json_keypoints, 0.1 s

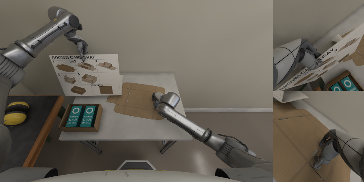R 569 -131 7, -4 13 -99, 98 18 -1, 27, tips 15 20 122, 16 81 124, 6 47 80, -11 43 71. L 720 330 300, -50 -4 -87, -86 9 50, 0, tips 17 -39 133, 25 -53 135, 6 -52 134, -11 -49 130. Base. Head 0 52. Camera 131 2 731, 61 0 -79, 0 -100 0
{"right": {"points": [573.2, -147.3, 125.8, 545.5, -135.4, 7.2, 592.2, -126.9, 6.7], "thumb": [14.7, 20.4, 122.4], "index": [16.5, 80.7, 123.7], "middle": [6.5, 47.4, 80.4], "ring": [-10.9, 43.5, 71.4]}, "left": {"points": [779.8, 335.0, 404.1, 711.1, 331.3, 305.3, 728.4, 329.4, 295.4], "thumb": [16.7, -38.8, 133.5], "index": [24.6, -53.2, 135.2], "middle": [5.5, -52.0, 134.1], "ring": [-10.7, -49.5, 130.5]}, "base": [0.0, 0.0, 0.000], "head": [0.002, 0.908]}

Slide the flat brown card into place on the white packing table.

{"right": {"points": [532.8, -165.5, 119.0, 502.8, -154.1, 1.1, 548.6, -145.8, -0.6], "thumb": [15.1, 21.3, 122.5], "index": [15.7, 78.7, 124.7], "middle": [6.5, 47.3, 79.7], "ring": [-10.9, 43.4, 70.7]}, "left": {"points": [780.3, 334.4, 404.8, 711.5, 330.8, 306.1, 728.7, 328.9, 296.2], "thumb": [12.7, -67.8, 120.5], "index": [20.1, -35.0, 126.2], "middle": [5.7, -47.5, 131.8], "ring": [-11.1, -45.7, 128.8]}}
